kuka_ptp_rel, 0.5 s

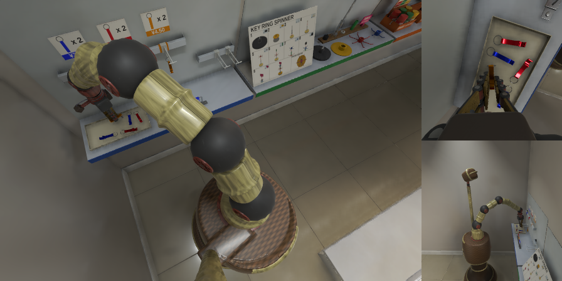R joints -18 33 24 71 -2 46 100, 719 216 59, 11 1 -99, -98 -16 -11, 11. Torso joints 154. Base. Camera 31 157 825, 35 -28 -89, -61 -79 1

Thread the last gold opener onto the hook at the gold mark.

PTP_REL {A1 5.80, A2 -24.31, A3 12.65, A4 24.98, A5 1.42, A6 -39.81, A7 5.38}
GRIP(0.5)
